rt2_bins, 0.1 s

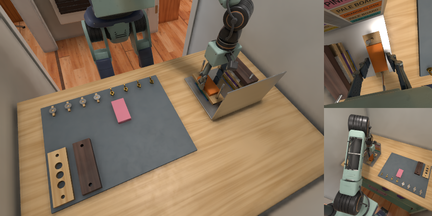R 521 228 65, 0 0 -100, -1 -100 0, 61. Base. Camera 862 -169 605, -47 26 -84, 41 91 5

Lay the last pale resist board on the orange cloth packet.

0 129 123 134 128 128 128 142 128 128 128
